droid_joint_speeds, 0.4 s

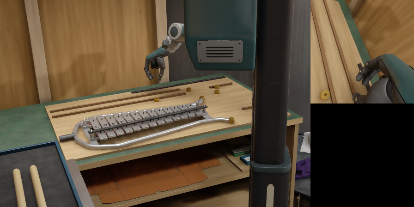R joints -39 56 38 77 81 -42 -25, 326 -658 99, 4 -1 -100, 96 -27 4, 22, tips 15 28 125, 24 65 125, 6 65 126, -10 41 66, -21 39 59. Torso joints 830. Base. Camera -10 1125 692, 18 -91 -37, -98 -17 -5

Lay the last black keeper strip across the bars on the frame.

[0.38, 0.14, -0.31, -0.28, -1.08, -0.01, 1.72, 0.77, 0.000, 0.000, 0.000, 0.000, 0.000, 0.000, 0.000, 0.000, 0.000, 0.000, 0.000, 0.000, 0.000, 0.000, 0.000, -0.001, 0.000, 0.000, 0.000]
